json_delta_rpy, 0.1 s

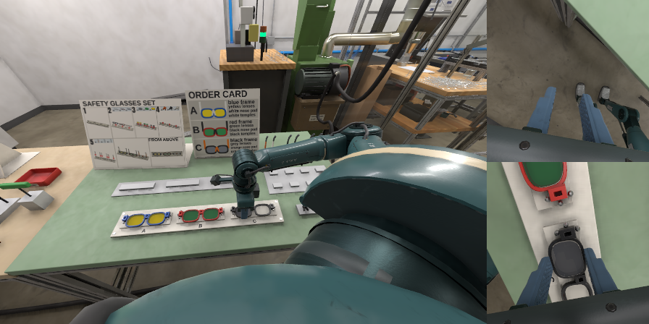R 328 -247 35, 1 2 -100, 83 -56 -1, 43. L 461 324 131, 0 0 -100, -9 -100 0, 32. Base. Head -40 42. Camera 94 -53 525, 57 -47 -67, -64 -77 0

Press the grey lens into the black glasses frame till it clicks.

{"right": {"position": {"x": -0.8, "y": 0.6, "z": 2.0}, "grip": 0.24}}
